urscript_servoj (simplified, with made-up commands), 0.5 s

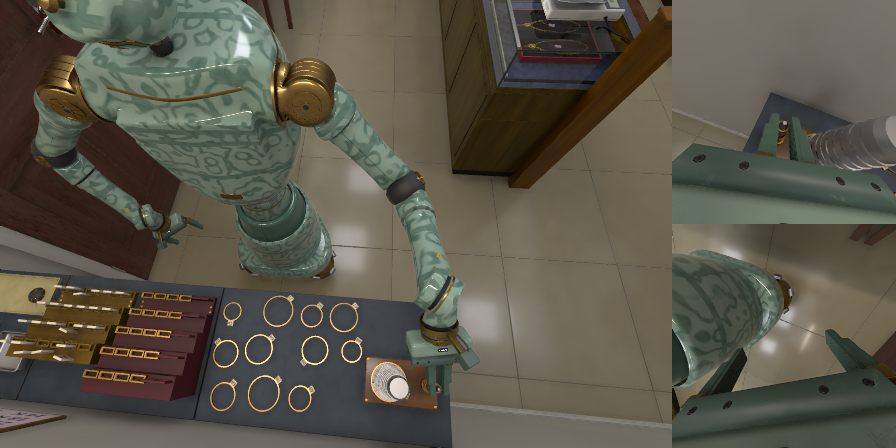R joints 6 55 -73 85 -138 31 0, 127 -320 546, -10 23 -97, 48 -84 -25, 110. L joints 24 44 7 95 60 -76 -153, 584 516 969, 76 11 -64, 14 -99 0, 15. Torso joints 327. Base. Camera 538 338 1650, -40 -6 -92, -6 100 -4
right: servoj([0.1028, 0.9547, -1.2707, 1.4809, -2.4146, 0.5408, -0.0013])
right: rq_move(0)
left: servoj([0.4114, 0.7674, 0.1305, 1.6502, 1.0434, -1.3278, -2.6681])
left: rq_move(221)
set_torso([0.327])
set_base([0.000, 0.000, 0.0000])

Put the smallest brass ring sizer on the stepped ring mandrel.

left: servoj([0.4108, 0.7670, 0.1283, 1.6472, 1.0411, -1.3257, -2.6689])
left: rq_move(186)
set_base([0.000, 0.000, 0.0004])
